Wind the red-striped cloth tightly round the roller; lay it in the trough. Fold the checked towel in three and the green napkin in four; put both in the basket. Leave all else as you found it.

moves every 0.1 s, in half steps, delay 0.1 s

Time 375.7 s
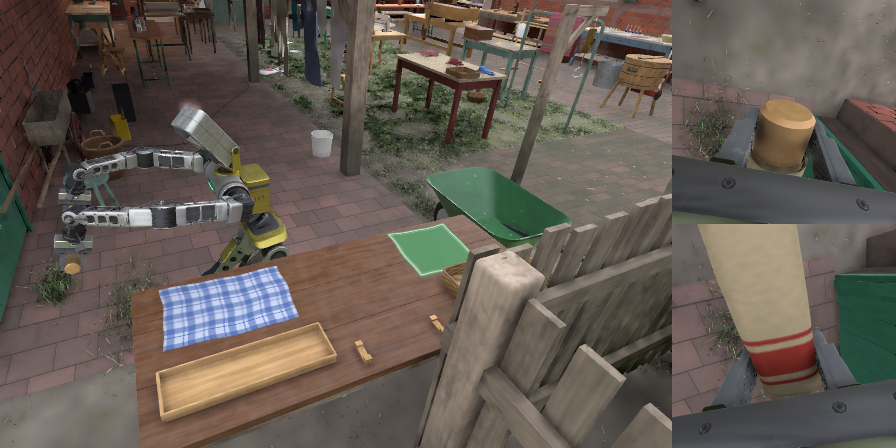C533 R237744607474596486416471455051e294699673 L279744529474596486415471455047e365691541

L502498500 B511501546
R500496498 B512501552
L502498500 B513500557
B515500562
R502496500 B516501566
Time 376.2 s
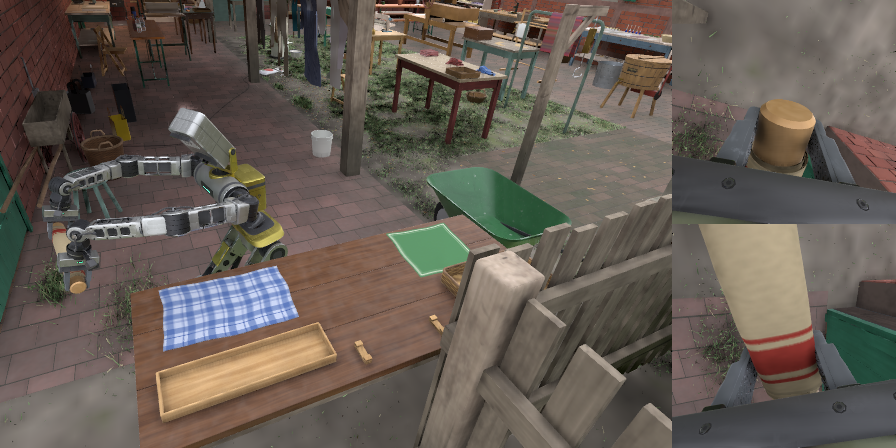C533 R242744573478596482425471440051e285699648 L297744504477596482425471440047e379691532

L502498500 B517501570
R502496498500500500500 B518501574
B518502577
B519502579
B519501581
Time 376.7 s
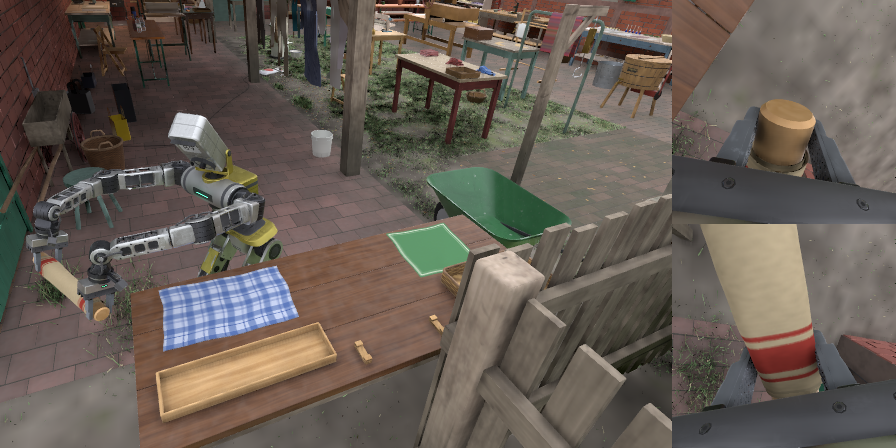C533 R259744526483596476444471422051e281699609 L331744474483596476444471422047e403691524

B520501582
B520502583
R502498500500498500500 L502498500 B520502583
B520501583
B519501582
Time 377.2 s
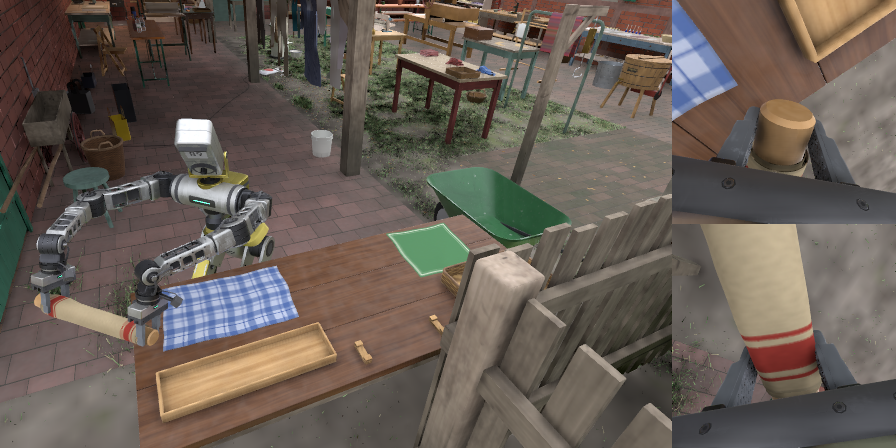C533 R295744479492596473471471409051e289699566 L379744453491596472472471409047e432691522

B519502580
B519502578
B518501575
R498496502498498500500 B517501572
L498496502 B516501569
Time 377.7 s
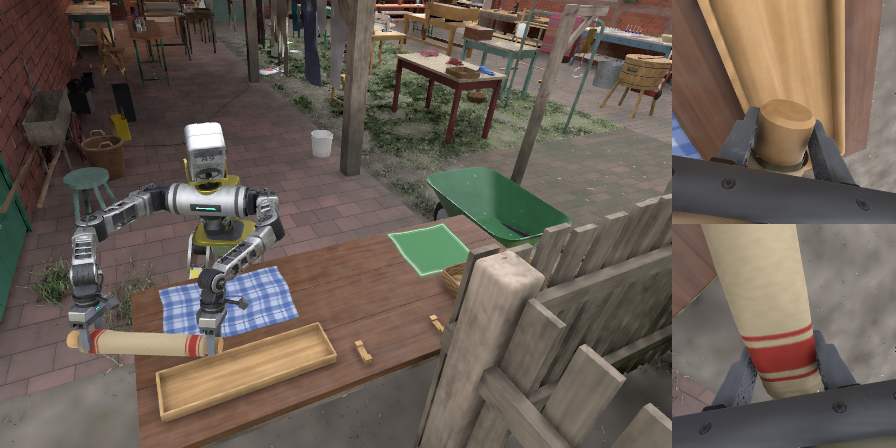C533 R345744445501596471503471404051e314699522 L434744448501596471503471404047e463691532

B516501565
B515501560
L498498500 B513501555
B511500549
R498498502 B510500543
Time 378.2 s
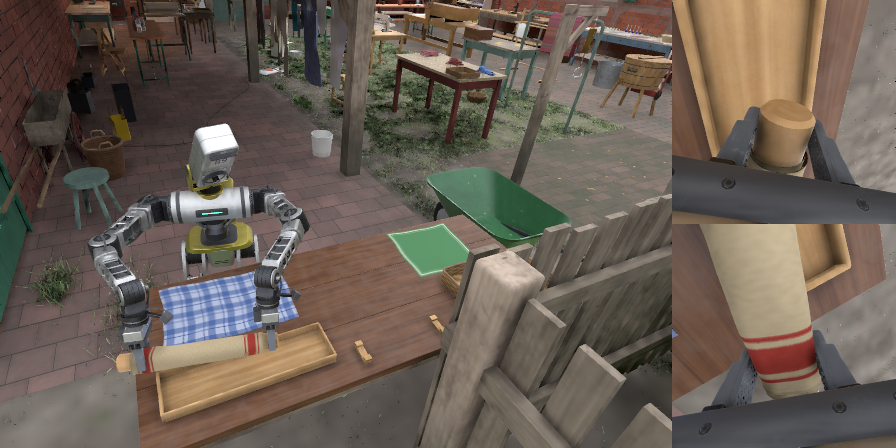C533 R383744433508596472523471407051e332699504 L469744455507596472523471407047e478691541

B509500538
L498498500 B508500532
B506500525
R498496500 L498496500 B504500518
L498496500 B503500512
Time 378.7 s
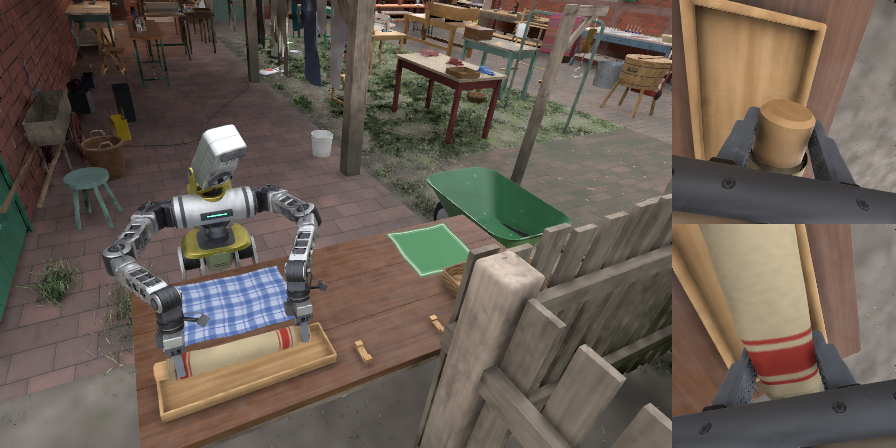C533 R407744429511596473535471411051e348700492 L489744462511596473536471411047e486691550

R496496500
L498498498
hold
hold
R502498502500498502500
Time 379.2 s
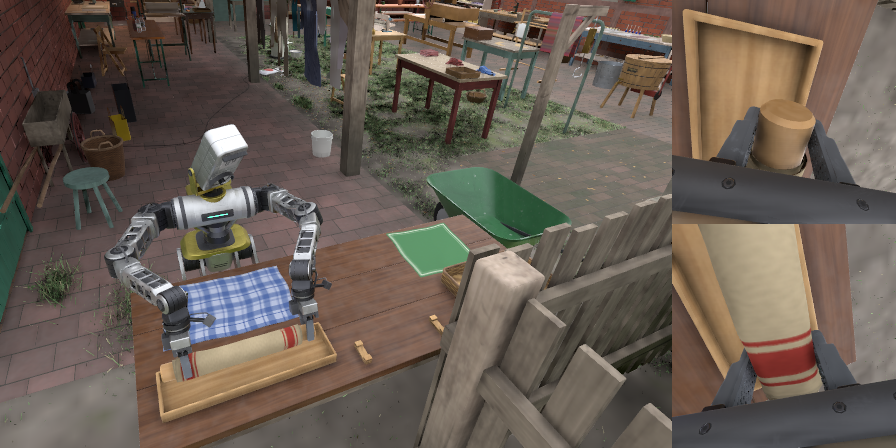C533 R410744429512596473537471412051e350700491 L492744464511596473537471412047e487691551

R500498502
hold
hold
hold
hold
R504522504504496502500 L501522512504498502500
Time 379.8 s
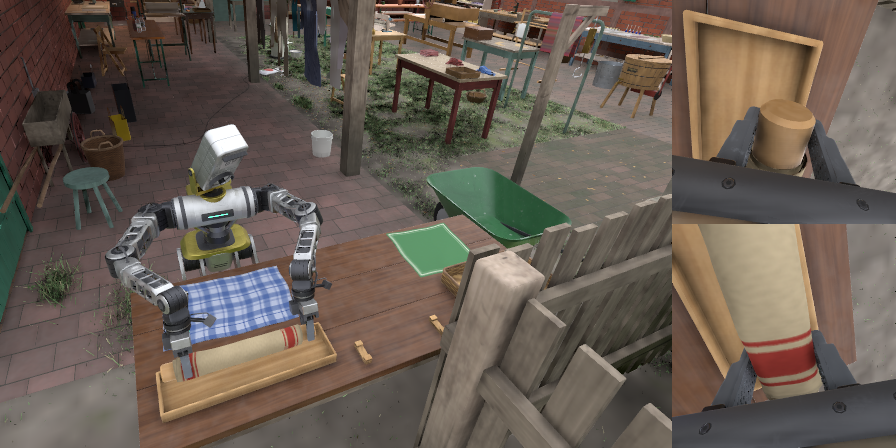C533 R411744429512596473537471412051e350699491 L492744464511596473537471412047e487691551

R508544508506494504500 L501546522506496504500
R509554510508494506500 L503554522508496504500
R507548510506494504500 L501546520508498504500
R502540506506496504500 L499540514506498502500
R500534504504498504500 L498536506504500502500
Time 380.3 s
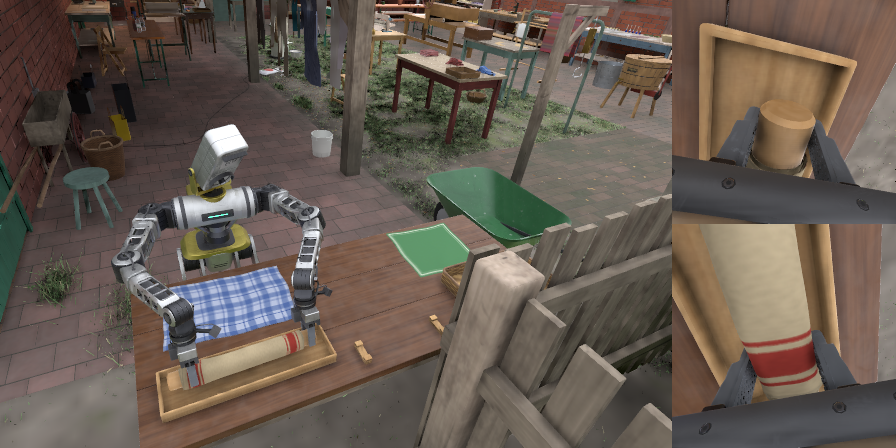C533 R412756431510597480541478412051e353704491 L492756468509597480541478412047e490695551

R500532504504498502500 L500532504504502502500
R498530502504498502500 L498530502
R498516502 L498516502502502500500
hold
L500498500
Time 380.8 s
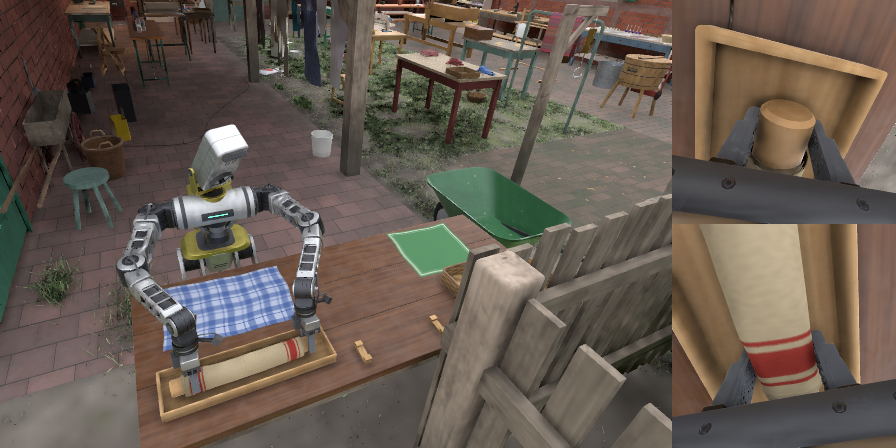C533 R412763431508598483542481411051e356708491 L492763469508598483542481411047e490700550

hold
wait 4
L500498502
hold
hold
hold
